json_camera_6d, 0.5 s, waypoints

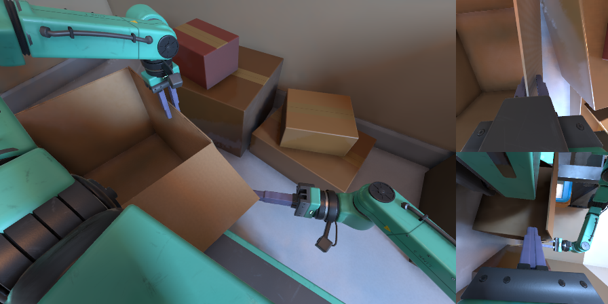R 59 100 481, -97 -10 21, -11 -59 -80, 0. L -161 -118 597, 0 56 83, 73 -56 39, 18. Head 32 54. Camera 700, 0 -58 -81
{"right": {"position": [0.059, 0.100, 0.481], "rotation": [-0.206, 0.799, -0.566, -0.105, -0.593, -0.799], "gripper": 0.000}, "left": {"position": [-0.161, -0.118, 0.597], "rotation": [-0.680, -0.607, 0.412, 0.734, -0.559, 0.386], "gripper": 0.018}, "head": [0.551, 0.950]}

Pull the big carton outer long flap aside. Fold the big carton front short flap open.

{"right": {"position": [0.120, 0.072, 0.503], "rotation": [-0.202, 0.798, -0.567, -0.102, -0.593, -0.798], "gripper": 0.000}, "left": {"position": [-0.123, -0.099, 0.584], "rotation": [-0.646, -0.623, 0.440, 0.763, -0.525, 0.378], "gripper": 0.000}, "head": [0.552, 0.950]}
